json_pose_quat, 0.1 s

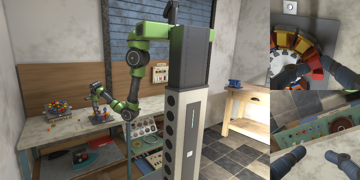R 267 -478 98, 0 0 -100, 24 97 0, 66, tips 0 -21 146, 12 104 128, -12 21 147. L 476 415 66, 3 1 -100, 100 1 3, 56, tips 0 15 146, 12 -104 128, -12 -12 143. Base. Camera -701 689 519, 85 -48 -23, -50 -87 -1
{"right": {"position": [0.267, -0.478, 0.098], "rotation": [0.001, 0.123, 0.992, 0.002], "gripper": 0.066, "thumb": [0.000, -0.021, 0.146], "index": [0.012, 0.104, 0.128], "middle": [-0.012, 0.021, 0.147]}, "left": {"position": [0.476, 0.415, 0.066], "rotation": [0.006, 0.703, 0.711, 0.015], "gripper": 0.056, "thumb": [0.000, 0.015, 0.146], "index": [0.012, -0.104, 0.128], "middle": [-0.012, -0.012, 0.143]}, "base": [0.000, 0.000, 0.000]}

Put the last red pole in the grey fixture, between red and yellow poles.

{"left": {"position": [0.476, 0.415, 0.057], "gripper": 0.041, "thumb": [0.000, 0.003, 0.141], "index": [0.012, -0.103, 0.129], "middle": [-0.012, 0.002, 0.137]}}
